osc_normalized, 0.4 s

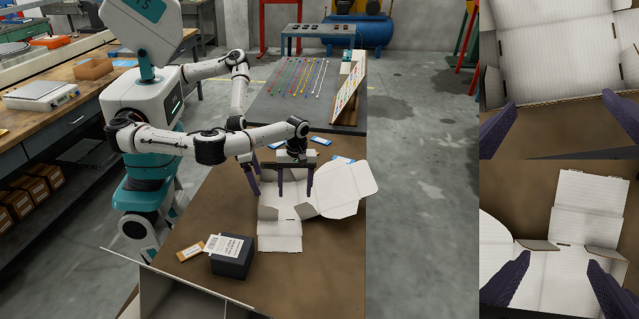R 578 -153 933, 0 0 -100, -100 -4 0, 84. L 438 -31 885, 27 1 -96, 4 -100 0, 127. Base. Camera 539 -1128 1700, -13 83 -54, 99 12 -5

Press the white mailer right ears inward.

[0.264, 0.012, 0.019, 0.000, 0.000, 0.000, -0.32, 0.000, 0.000, 0.000, 0.000, 0.000, 0.000, -0.99, 0.000, 0.000, 0.000]
